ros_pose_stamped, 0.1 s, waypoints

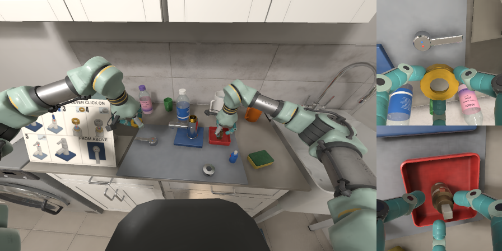R 563 -180 73, 14 1 -99, 72 -68 9, 42, tips 0 -29 147, 25 15 146, -25 14 147. L 519 214 180, 33 0 -94, -25 96 -9, 40, tips 0 28 145, 24 -14 146, -25 -14 146. Base. Head -1 42. Camera 110 -1 531, 74 -1 -68, -2 -100 0
right_pose: {position: {x: 0.5631, y: -0.1795, z: 0.0729}, orientation: {x: 0.915, y: 0.397, z: 0.066, w: 0.023}}
right_gripper: {position: 0.0416}
right_thumb: {thumb_x: 0.0000, thumb_y: -0.0286, thumb_z: 0.1468}
right_index: {index_x: 0.0250, index_y: 0.0148, index_z: 0.1465}
right_middle: {middle_x: -0.0249, middle_y: 0.0144, middle_z: 0.1465}
left_pose: {position: {x: 0.5191, y: 0.2141, z: 0.1800}, orientation: {x: -0.133, y: 0.977, z: -0.025, w: 0.167}}
left_gripper: {position: 0.0399}
left_thumb: {thumb_x: 0.0000, thumb_y: 0.0280, thumb_z: 0.1453}
left_index: {index_x: 0.0239, index_y: -0.0135, index_z: 0.1461}
left_middle: {middle_x: -0.0246, middle_y: -0.0141, middle_z: 0.1457}
base: {forward: 0.0000, left: 0.0000, turn_left: 0.000}
head: {pan: -0.016, tilt: 0.736}

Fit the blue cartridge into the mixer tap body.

right_pose: {position: {x: 0.5614, y: -0.1793, z: 0.0915}, orientation: {x: 0.915, y: 0.397, z: 0.066, w: 0.022}}
right_gripper: {position: 0.0420}
right_thumb: {thumb_x: 0.0000, thumb_y: -0.0283, thumb_z: 0.1463}
right_index: {index_x: 0.0255, index_y: 0.0153, index_z: 0.1465}
right_middle: {middle_x: -0.0251, middle_y: 0.0144, middle_z: 0.1465}
left_pose: {position: {x: 0.5189, y: 0.2143, z: 0.1803}, orientation: {x: -0.135, y: 0.976, z: -0.027, w: 0.166}}
left_gripper: {position: 0.0252}
left_thumb: {thumb_x: 0.0000, thumb_y: -0.0021, thumb_z: 0.1299}
left_index: {index_x: -0.0103, index_y: 0.0076, index_z: 0.1246}
left_middle: {middle_x: 0.0111, middle_y: 0.0089, middle_z: 0.1206}
base: {forward: 0.0001, left: -0.0002, turn_left: 0.000}
head: {pan: -0.009, tilt: 0.735}
